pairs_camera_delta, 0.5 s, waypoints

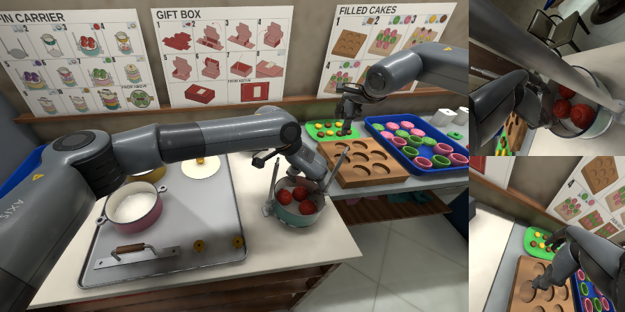R 345 -108 638, 0 73 69, 24 -67 71, 76, tips 17 0 124, 28 93 125, 6 93 124, -13 40 67. L 199 79 559, 17 57 80, -87 -30 40, 31, tips 16 -14 124, 26 -79 125, 6 -44 75, -13 -40 67. Base. Head -7 43. Camera 512, 0 -73 -69

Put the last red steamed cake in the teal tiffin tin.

R: position x=+0 y=+0 z=+0 grip=-1 thumb thumb_x=-1 thumb_y=+1 thumb_z=+0 index index_x=+0 index_y=+0 index_z=+0 middle middle_x=+0 middle_y=+0 middle_z=+0 ring ring_x=+0 ring_y=+0 ring_z=+1 | L: position x=-58 y=-38 z=-20 rotation rx=-1.2 ry=-9.3 rz=-8.8 grip=+1 thumb thumb_x=+0 thumb_y=+0 thumb_z=+0 index index_x=+0 index_y=+1 index_z=+0 middle middle_x=+0 middle_y=-1 middle_z=+0 ring ring_x=+0 ring_y=+0 ring_z=+0
